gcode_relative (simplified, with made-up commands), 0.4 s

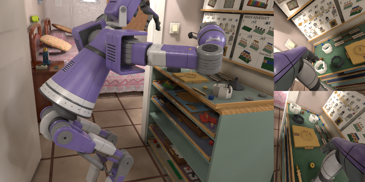R 553 -202 969, 1 0 -100, 87 50 1, 96, tips 15 -12 123, 21 106 124, 4 106 125, -13 107 122. L 544 250 1114, 0 0 -100, -100 0 0, 96, tips 15 12 123, 21 -106 124, 4 -106 125, -13 -107 122. Base. Camera -428 -969 1235, 55 76 -35, 82 -57 5

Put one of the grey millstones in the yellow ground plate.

M100 (base) 12.0 3.1 -1.1
